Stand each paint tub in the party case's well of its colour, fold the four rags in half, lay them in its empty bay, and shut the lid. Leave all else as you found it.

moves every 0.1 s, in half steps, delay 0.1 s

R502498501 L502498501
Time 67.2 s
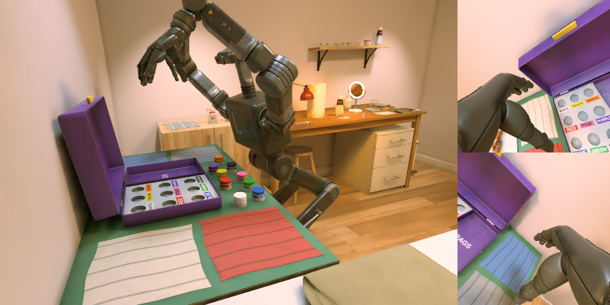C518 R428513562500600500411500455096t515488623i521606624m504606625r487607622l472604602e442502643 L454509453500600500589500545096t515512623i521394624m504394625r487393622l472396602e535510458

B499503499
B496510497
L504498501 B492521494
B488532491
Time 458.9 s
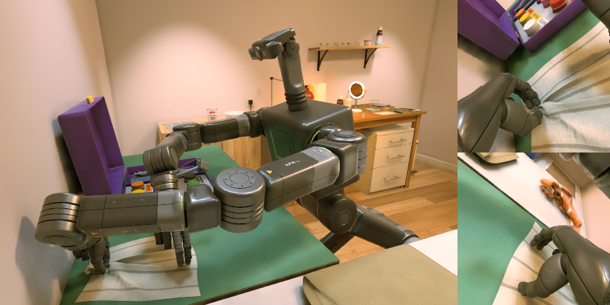C518 R467603389501600497531497405070t515504624i524589626m506589625r490540566l479539560e461560490 L423607380499600503531503405000t518458619i523442623m506442622r491460563l479460557e503560367

L503500500502500501500l501499498
Lt500484494m500509497r500500497l500499498
Lt500488495i499510497m500508497r499500497l500500498
L503502500500500500500t499493498i500508498m501506498l500500498
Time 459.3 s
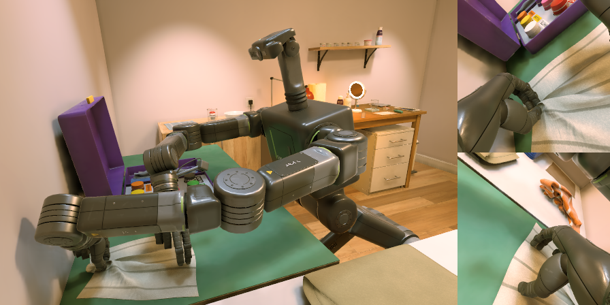C518 R467603389501600497531497405070t515504624i524589626m506589625r490540566l479539560e461560490 L423607380499600505531505405000t518457620i522442624m505442623r491460560l479459554e503560367

Lt498498500i500506499m501504499r500499497l500500498
Lt498501501i500504500m500503500r500499498l500499498
Lt497502501i500503500m500502500
Lt497503501i500501500m500501501r500498499
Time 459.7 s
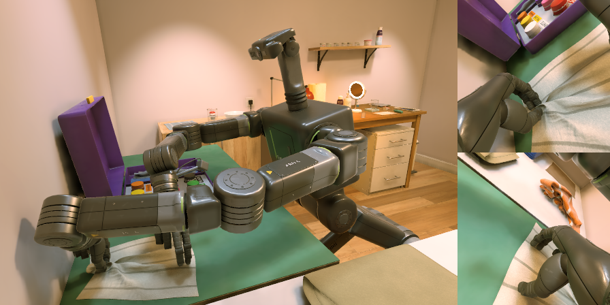C518 R467603389501600497531497405070t515504624i524589626m506589625r490540566l479539560e461560490 L423607380498600505531505405002t518460622i523443625m506443624r490459557l478459552e503560367

Lr500499501l500500501
L503502503t498502501m500500501r500499502l500501502
Lt498503501r500501504l501501503
Lt499498500i500502500m500502499r500501504l501501503
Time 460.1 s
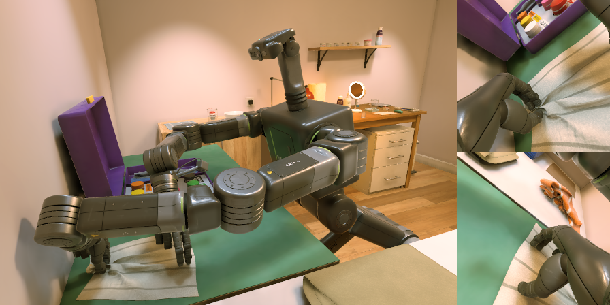C518 R467603389501600497531497405070t515504624i524589626m506589625r490540566l479539560e461560490 L423607380498600505531505405004t517462623i523444625m506443625r490458558l478459553e503560367

R500500500502500501500 Lt500490496i499506498m499506497r500500502
R498504499 Lt501482493i498509496m499509495r499499499l500500499
R500504497503500503500 Li498509496m499509496r500500497
R498506499 Lr500500497
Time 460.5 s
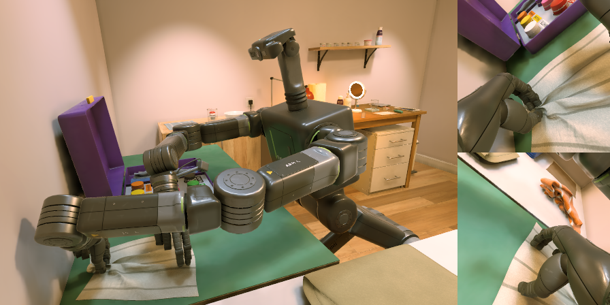C518 R467604388501600498531498405070t515504624i524589626m506589625r490540566l479539560e461560489 L423607380499600505531505405001t517461622i523445624m506444624r490458560l479460554e503560367

R500508500 Lr500499497l500499498
R502512501 Lm500509496
R502510501 Li499510497l500499498
R502506501 Lt501483493r500499499
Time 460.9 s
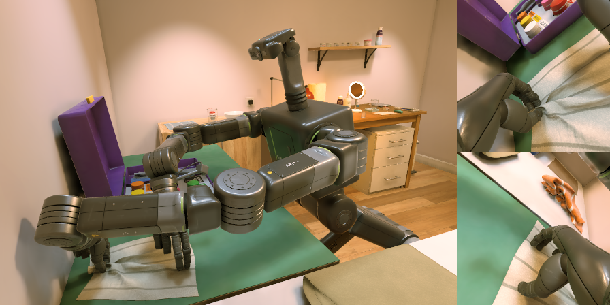C518 R467606388500600499531499405070t515504624i524589626m506589625r490540566l479539560e462561488 L423607380499600505531505405001t517460622i523444624m506444624r490458557l478459552e503560367

hold
Lt500482493i498510496m499510496
Ri500501500
Rt500500501 Li498510496
Rt500505501i500498500m500497500 Lm499510495
R500504503t500511500i500492500m500492500 Li498511496
Ri500489500m500488500 Lt500481492
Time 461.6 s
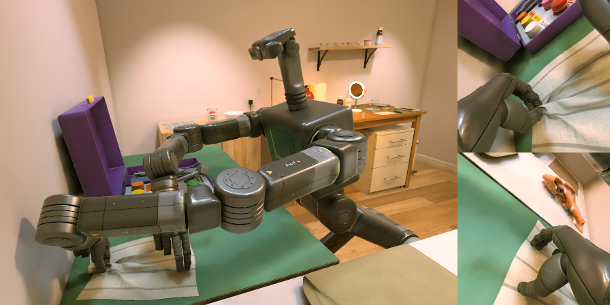C518 R467606388500600499531499405069t515504625i524588626m506588625r490540566l479539560e462561488 L423606380498600505531505405000t517461623i524445625m507445625r490457556l478458551e503560367

R500504503498500499500t500507500i500488500m500488500
R502504501t500498500i500488500m500488500
Ri500488500m500488500
Rt500497500i500487500m500488500
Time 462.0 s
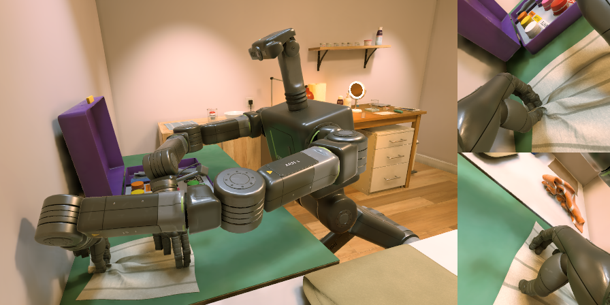C518 R467606388500600498531498405054t515507624i524577626m506574625r490540566l479539560e462561488 L423606380498600505531506405000t517461623i524445625m507445625r490457556l478458551e503560367

R501504506498500499500i500487500m500489500
Rt501510500i499496499m500497499
Rt502527497i498490496m499492496r500500497l500500498
Rt503541492i498485494m499487493l501500497
